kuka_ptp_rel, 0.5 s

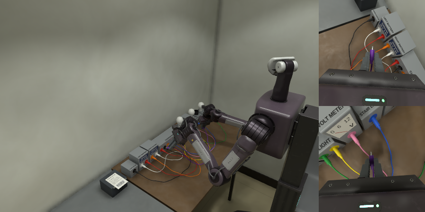R joints 19 8 -15 85 31 -87 14, 592 -250 76, 29 -18 -94, -52 -86 0, 10. L joints 18 16 -15 108 -41 -105 111, 547 238 192, 42 41 -81, 82 -54 16, 10. Torso joints 753. Base. Camera -184 1227 1132, 56 -68 -47, -77 -63 -1

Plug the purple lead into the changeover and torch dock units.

R: PTP_REL {A1 -0.02, A2 -5.34, A3 25.17, A4 -0.65, A5 -19.18, A6 3.32, A7 -22.40}
R: GRIP(0.2)
L: PTP_REL {A1 6.80, A2 -5.38, A3 -11.72, A4 -12.28, A5 -4.51, A6 18.89, A7 -5.61}
L: GRIP(0.0)
